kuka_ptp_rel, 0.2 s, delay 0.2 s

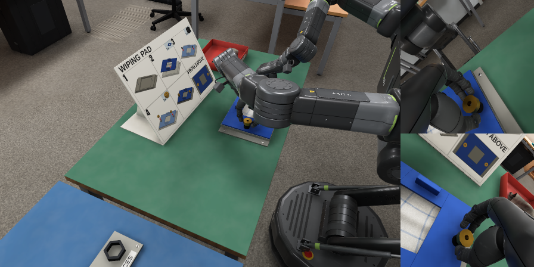R joints 108 32 -118 123 48 -73 106, 457 -101 53, -1 -1 -100, 100 -7 0, 28, tips 15 25 124, 24 69 125, 6 67 124, -10 43 56, -22 41 51. L joints 96 17 -103 70 122 -103 -131, 456 100 53, 0 0 -100, 100 -6 0, 30, tips 16 -22 124, 24 -68 125, 6 -66 126, -10 -42 56, -22 -41 51. Torso joints 225. Base. Camera 316 836 720, 28 -65 -71, -91 -41 0

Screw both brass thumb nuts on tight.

R: PTP_REL {A1 4.83, A2 1.36, A3 -6.31, A4 -3.55, A5 9.90, A6 17.62, A7 -23.62}
R: GRIP(29.8)
R: SET_thumb({thumb_x 0.2, thumb_y -1.3, thumb_z -0.1})
R: SET_middle({middle_x 0.0, middle_y 1.1, middle_z 0.1})
R: SET_ring({ring_x 0.3, ring_y -1.4, ring_z 2.7})
R: SET_little({little_x 0.2, little_y -1.5, little_z 3.1})
L: PTP_REL {A1 0.17, A2 5.69, A3 0.01, A4 5.53, A5 1.63, A6 10.45, A7 14.19}
L: GRIP(31.5)
L: SET_ring({ring_x 0.3, ring_y 0.2, ring_z 0.9})
L: SET_little({little_x -0.1, little_y 0.7, little_z 1.9})
